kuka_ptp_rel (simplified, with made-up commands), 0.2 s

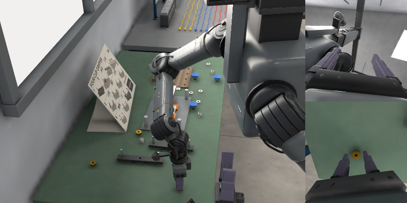R joints 50 33 -101 111 -68 -43 -17, 246 -123 38, 0 0 -100, -1 -100 0, 41. L joints -42 8 16 133 7 95 24, 175 293 515, -10 -30 95, 20 93 32, 94. Torso joints 607. Base. Camera 378 992 1191, -3 -83 -56, -100 7 -4

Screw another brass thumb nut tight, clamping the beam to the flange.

R: PTP_REL {A1 -0.54, A2 -0.22, A3 -0.30, A4 -0.96, A5 1.20, A6 -0.28, A7 -1.14}
L: PTP_REL {A1 -0.02, A2 -0.05, A3 0.05, A4 0.02, A5 -0.01, A6 0.01, A7 0.06}
